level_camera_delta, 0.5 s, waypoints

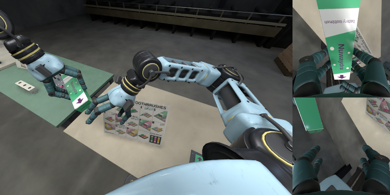R -136 308 166, -62 72 -31, 65 70 30, 101, tips 18 -58 131, 19 59 131, -19 59 131, -19 -58 131. L -272 270 263, 30 95 2, 78 -26 57, 46, tips 19 30 130, 19 -32 131, -19 -31 131, -19 31 131. Base. Head -20 50. Camera 1566, 0 77 64, 100 0 0

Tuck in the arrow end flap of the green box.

R522447545488482527501t500499500i500500500m500500500r500500500 L515491474499508500486t500491498i500513498m500515496r500486497 B500500500 E501500
